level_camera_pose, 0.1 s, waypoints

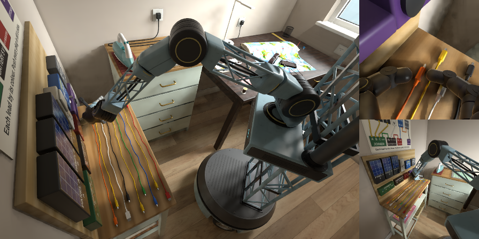R -437 769 663, -61 65 45, 53 -10 85, 23, tips 0 -24 158, 30 124 158, 0 23 161, -30 127 154. Base. Camera 1519, 8 75 66, 99 -10 0
R391692416439565545553490585023t500500500i500500500m500500500r500500500 B500500500

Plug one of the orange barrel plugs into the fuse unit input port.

R391693416438565544552492585013t500505500i500501499m500494499r500498502
